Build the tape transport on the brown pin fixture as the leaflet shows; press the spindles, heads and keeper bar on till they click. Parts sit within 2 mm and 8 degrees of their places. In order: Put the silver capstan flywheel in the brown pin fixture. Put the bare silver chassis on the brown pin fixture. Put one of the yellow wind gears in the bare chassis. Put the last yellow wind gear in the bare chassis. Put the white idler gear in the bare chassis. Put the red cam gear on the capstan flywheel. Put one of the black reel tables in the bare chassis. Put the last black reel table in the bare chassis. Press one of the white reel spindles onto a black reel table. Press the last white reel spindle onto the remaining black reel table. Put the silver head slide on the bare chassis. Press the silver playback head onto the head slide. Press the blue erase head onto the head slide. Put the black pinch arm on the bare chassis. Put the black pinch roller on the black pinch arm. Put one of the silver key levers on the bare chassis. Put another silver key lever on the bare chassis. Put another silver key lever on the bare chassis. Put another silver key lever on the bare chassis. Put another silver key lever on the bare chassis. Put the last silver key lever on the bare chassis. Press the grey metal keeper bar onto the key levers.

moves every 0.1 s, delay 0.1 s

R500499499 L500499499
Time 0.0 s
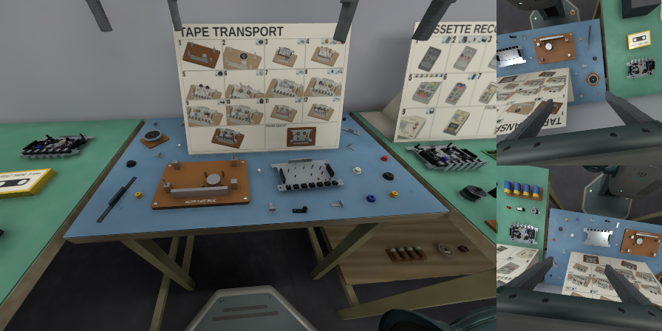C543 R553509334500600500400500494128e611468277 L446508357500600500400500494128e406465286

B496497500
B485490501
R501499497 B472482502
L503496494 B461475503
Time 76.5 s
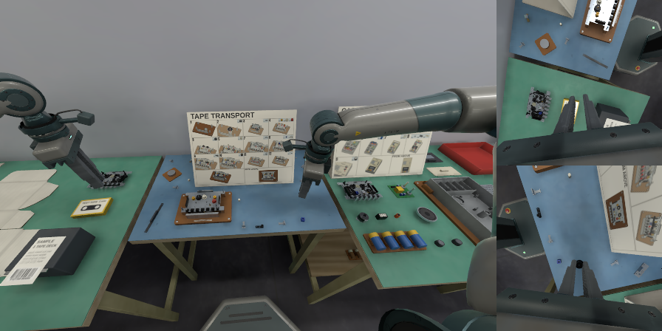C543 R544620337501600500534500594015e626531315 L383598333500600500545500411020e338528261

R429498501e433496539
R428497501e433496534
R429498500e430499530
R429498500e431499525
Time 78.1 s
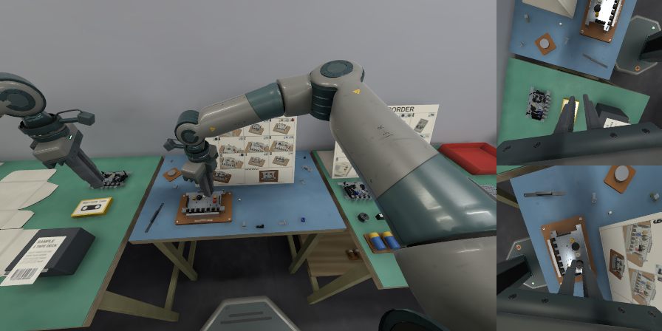C543 R464623340500600500534500594015e546533341 L384598333500600500545500411020e338528261

hold
R501499499
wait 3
R502499499
hold
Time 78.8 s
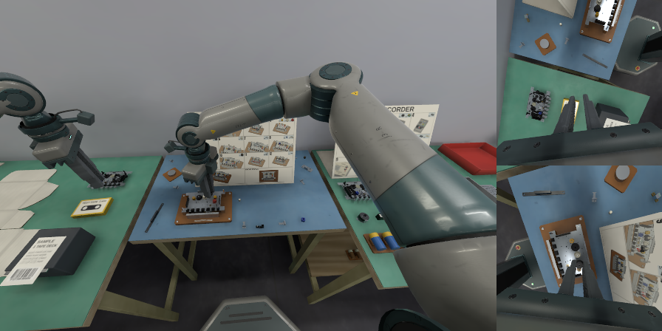C543 R464623340500600500534500594015e546533341 L384598333500600500545500411020e338528261

R502499499
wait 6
R500500499
R500502499
R500504499
R501505499
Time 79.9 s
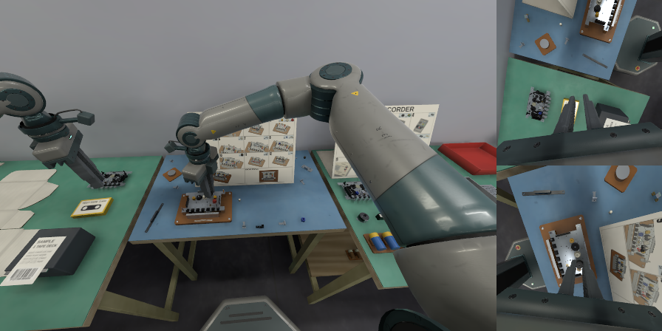C543 R464624340500600500534500594015e546533341 L384598333500600500545500411020e338528261

R501505499
R501505499
R501505499
R501505500
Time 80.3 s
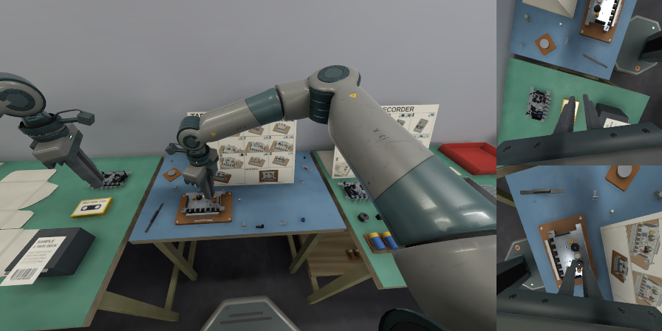C543 R464626340500600500534500594015e545535341 L384598333500600500545500411020e338528261

R501505500
R501504499
hold
R501500499
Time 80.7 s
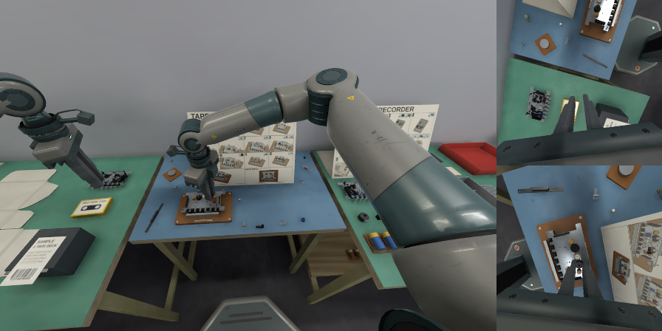C543 R464627340500600500534500594015e545536341 L384598333500600500545500411020e338528261

hold
hold
R501499499500499500510
R501499499500499500504
hold
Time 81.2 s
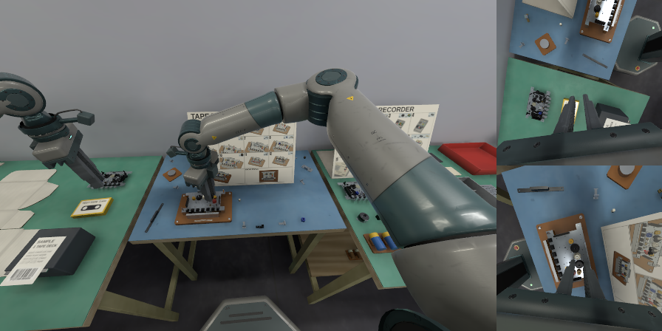C543 R464628340500600500533500594019e545536341 L384598333500600500545500411020e338528261

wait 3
R501489499e501492499
R504479499e503485498
R517472501500494500500
R533475501500487500500
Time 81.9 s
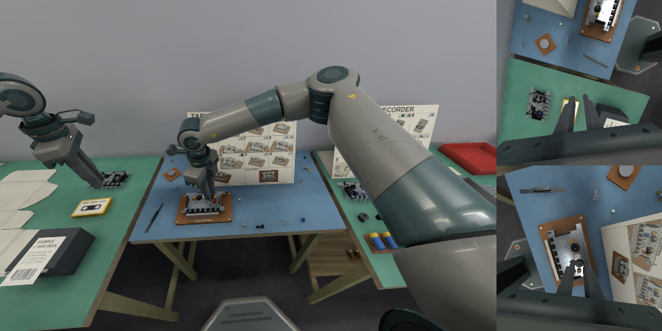C543 R464624340500600500533500595019e547532341 L384598333500600500545500411020e338528261

R550483503500480500500
R559493503500477500500
R556505503500478500500
R545513502500482500500
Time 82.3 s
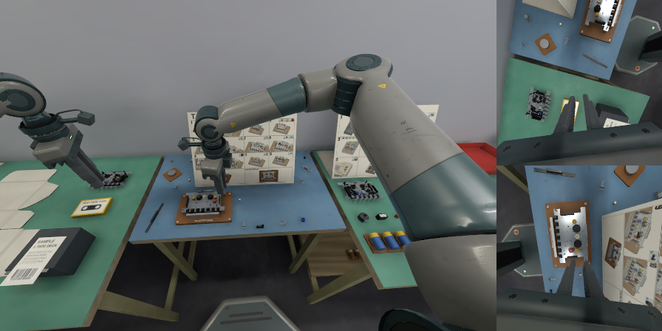C543 R478618341500600500513500599019e561529341 L384598333500600500545500411020e338528261

R529519500500488500500
R515521499
R507521499500497499500
R503520499
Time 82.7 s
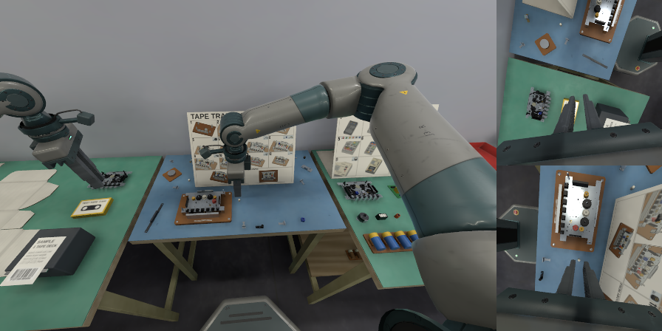C543 R490624342499600501496499600019e572533341 L384598333500600500545500411020e338528261

R501518500e496510502
R501516499e496510502
R501511499e498506501
hold
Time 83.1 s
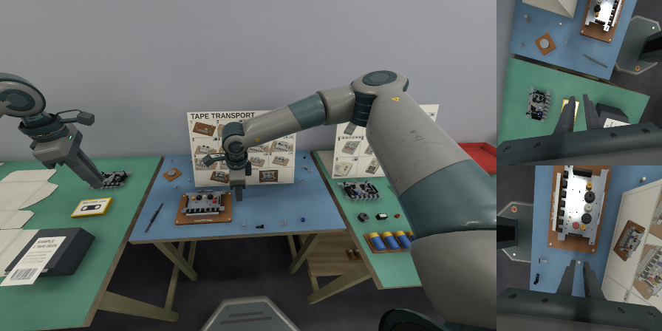C543 R490632342500600500495500600019e571538342 L384598333500600500545500411020e338528261

hold
hold
hold
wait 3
R500504499
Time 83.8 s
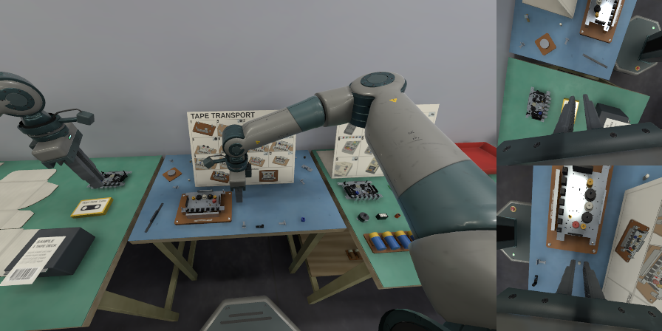C543 R490632342500600500495500600019e571537341 L384598333500600500545500411020e338528261

R500507500500500500496
R500510500
R501508500
R501506499
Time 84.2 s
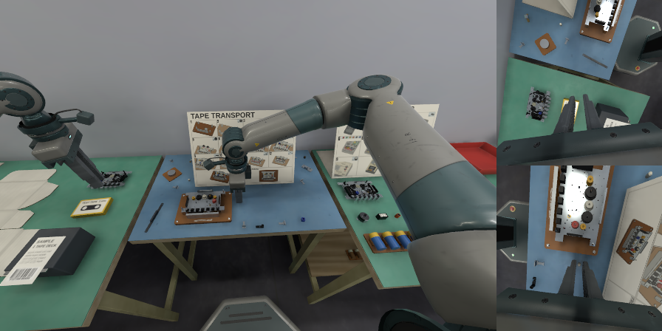C543 R490635342500600500495500600015e570540342 L384598333500600500545500411020e338528261

R501502499500500501500
hold
hold
hold
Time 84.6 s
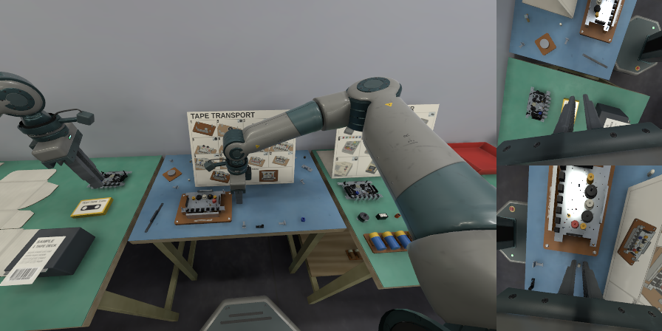C543 R490636342500600500495500600015e571540342 L384598333500600500545500411020e338528261

R501500499500500500485
hold
hold
R501499499
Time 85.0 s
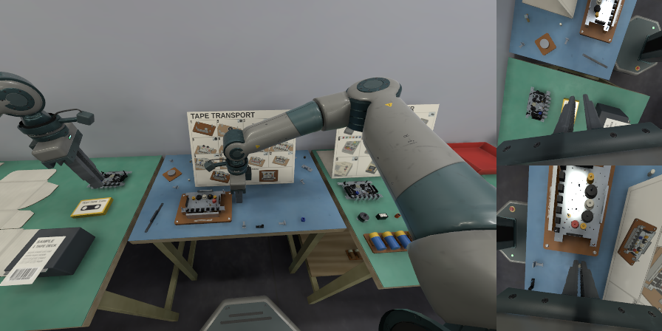C543 R490636342500600500495500600007e571540342 L384598333500600500545500411020e338528261

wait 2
R501488499
R500477499
R498466499
R494462499
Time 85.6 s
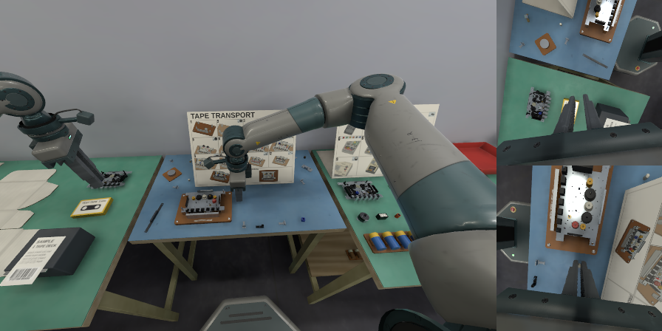C543 R490632342500600500495500600007e571538342 L384598333500600500545500411020e338528261

R478466498
R460473497e459484500
R444483495e443493501
R436490495e437497499
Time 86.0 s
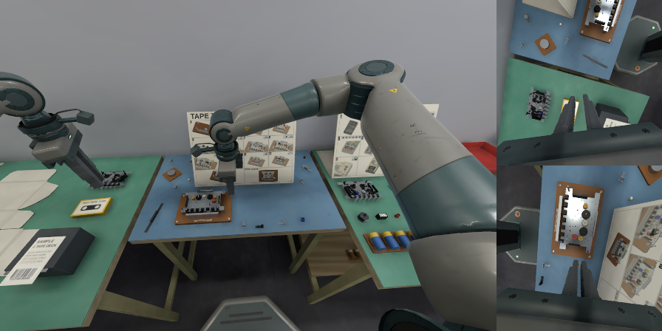C543 R481621342500600500495500600007e565532341 L384598333500600500545500411020e338528261

R436494494e438504497
R441496494
R454499495
R467503497
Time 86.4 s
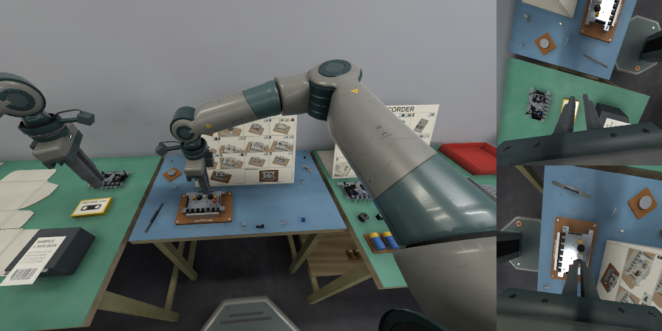C543 R458619340501600500495500600007e540532340 L384598333500600500545500411020e338528261

R482509498
R493512499
R499510499
hold
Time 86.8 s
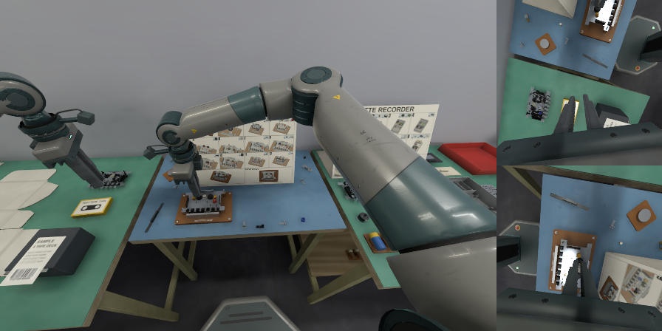C543 R453622340500600500495500600007e536534340 L384598333500600500545500411020e338528261

hold
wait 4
R501500499
R501501499
R501502499
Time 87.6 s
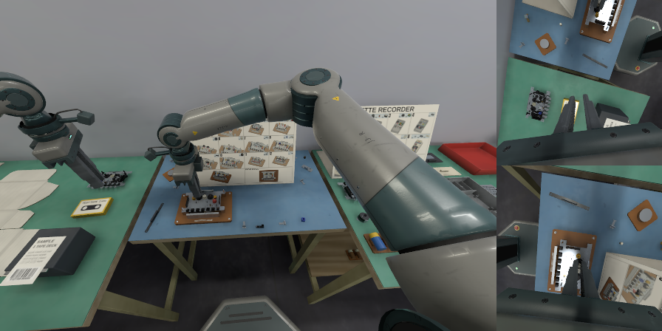C543 R453623340500600500495500600007e536535340 L384598333500600500545500411020e338528261

R501504499
R501505499
R501506499
R501504499
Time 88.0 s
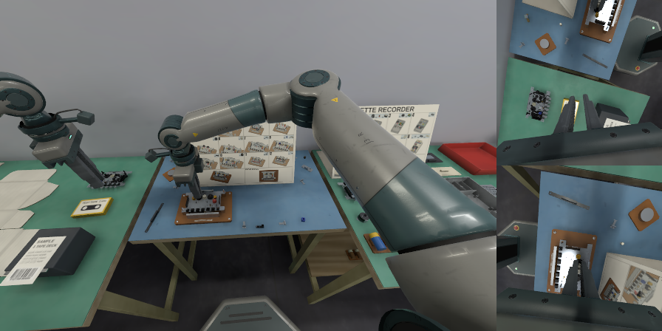C543 R453625340500600500495500600007e535536340 L384598333500600500545500411020e338528261

hold
hold
R501503499
R501505499
R501507499
